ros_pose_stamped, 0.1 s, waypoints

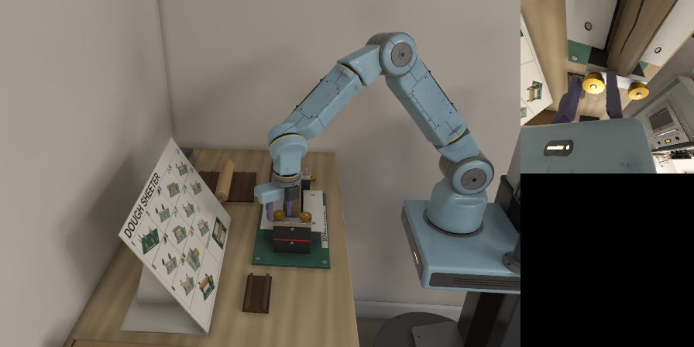R 547 179 125, 0 -1 -100, -87 -49 1, 38. Base. Camera 521 1126 783, 8 -86 -50, -100 -9 -1
pose: {position: {x: 0.5465, y: 0.1794, z: 0.1252}, orientation: {x: 0.863, y: -0.504, z: 0.002, w: 0.004}}
gripper: {position: 0.0380}
base: {forward: 0.0000, left: 0.0000, turn_left: 0.000}

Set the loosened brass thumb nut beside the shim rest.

pose: {position: {x: 0.5455, y: 0.1913, z: 0.1252}, orientation: {x: 0.648, y: -0.762, z: 0.004, w: 0.006}}
base: {forward: 0.0000, left: 0.0007, turn_left: 0.000}
